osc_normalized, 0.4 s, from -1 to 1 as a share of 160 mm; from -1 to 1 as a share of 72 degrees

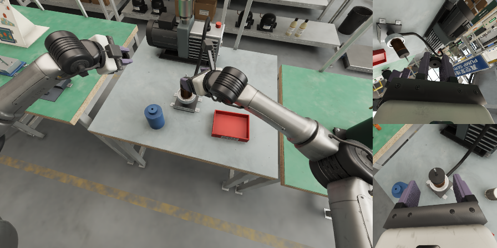R 617 86 205, 55 62 -56, 75 -67 0, 74. L 601 323 261, 76 -23 -60, 63 42 65, 24. Camera 222 16 620, 45 12 -88, 25 -97 0

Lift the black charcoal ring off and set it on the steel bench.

[0.031, 0.025, -0.043, 0.000, 0.000, 0.000, -0.57, 0.000, 0.000, 0.000, 0.000, 0.000, 0.000, 1.00]
